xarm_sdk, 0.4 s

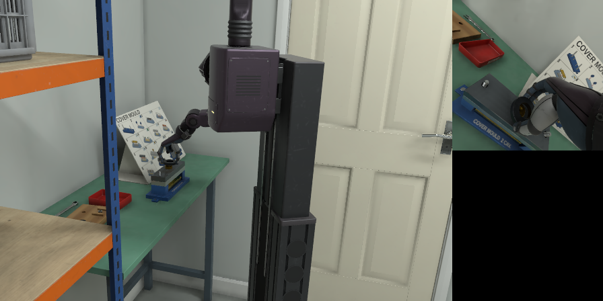R 186 -459 120, 0 0 -100, 87 -49 0, 45, tips 12 9 105, 20 66 105, 5 67 105, -8 35 47, -18 35 43. Base. Camera 365 1139 663, -24 -93 -30, -97 24 4
arm.set_servo_cartesian([185.5, -459.3, 119.9, 179.9, -0.1, 60.5])
arm.set_gripper_position(480)
arm.move_thumb(11.8, 8.5, 104.6)
arm.move_index(19.9, 66.1, 105.0)
arm.move_middle(5.5, 67.2, 105.2)
arm.move_ring(-8.1, 35.4, 47.4)
arm.move_little(-18.3, 34.7, 42.7)
base.move(0.0, 0.0, 0.0)

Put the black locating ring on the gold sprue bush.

arm.set_servo_cartesian([187.2, -460.2, 119.9, 180.0, -0.1, 60.5])
arm.set_gripper_position(325)
arm.move_thumb(13.0, 22.8, 103.0)
arm.move_index(19.8, 59.5, 104.4)
arm.move_middle(5.4, 60.0, 103.9)
arm.move_ring(-8.3, 34.7, 47.3)
arm.move_little(-17.8, 34.3, 43.4)
